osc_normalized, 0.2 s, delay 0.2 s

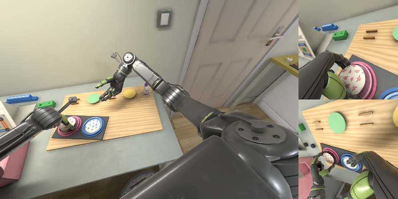R 550 -23 169, -34 94 0, 16 6 -99, 86, tips 15 -4 124, 24 97 126, 6 98 125, -10 40 66, -21 39 60. L 550 190 48, 4 -5 -100, -88 -48 -1, 74, tips 15 -2 124, 24 -92 126, 6 -90 126, -10 -40 64, -21 -39 58. Base. Camera 91 -38 589, 55 -32 -77, -50 -87 0

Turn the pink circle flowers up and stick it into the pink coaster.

[0.000, 0.000, 0.000, 0.000, 0.000, 0.000, -0.80, 0.000, 0.000, 0.000, 0.000, 0.000, 0.000, 0.000, 0.000, 0.000, 0.000, 0.000, 0.000, 0.000, 0.000, 0.000, 0.000, 0.000, 0.000, 0.000, 0.000, 0.000, -0.73, 0.000, 0.000, 0.000, 0.000, 0.000, 0.000, 0.000, -0.014, 0.000, 0.000, 0.000, 0.008, -0.001, 0.000, 0.006, 0.000, 0.000, 0.000]
